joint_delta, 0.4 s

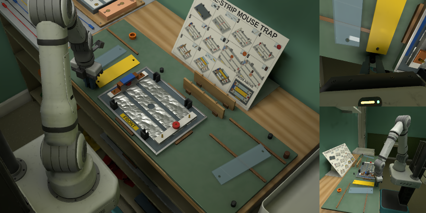R joints -50 25 126 0 30 28, 327 318 27, 0 0 -100, 37 -93 0, 15. Torso joints 486. Base. Camera -121 -663 1181, 39 49 -78, 77 -63 -1

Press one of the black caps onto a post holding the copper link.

R535447511500542465491 B500500500
